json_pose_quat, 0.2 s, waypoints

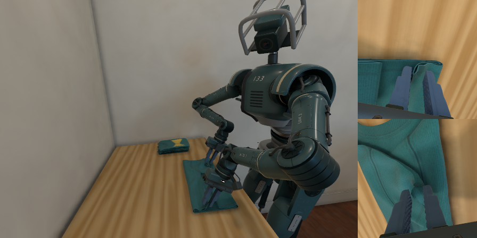R 290 -133 44, 49 1 -87, -87 2 -49, 18. L 375 183 35, 50 2 -87, 87 0 50, 18. Base. Camera 506 787 510, -7 -97 -23, -99 9 -7
{"right": {"position": [0.290, -0.133, 0.044], "rotation": [0.181, -0.679, 0.689, -0.174], "gripper": 0.018}, "left": {"position": [0.375, 0.183, 0.035], "rotation": [0.176, 0.683, 0.684, 0.187], "gripper": 0.018}, "base": [0.000, 0.000, 0.000]}

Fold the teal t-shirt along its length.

{"right": {"position": [0.280, -0.132, 0.048], "rotation": [0.144, -0.688, 0.698, -0.138], "gripper": 0.022}, "left": {"position": [0.366, 0.182, 0.039], "rotation": [0.139, 0.692, 0.693, 0.150], "gripper": 0.022}}
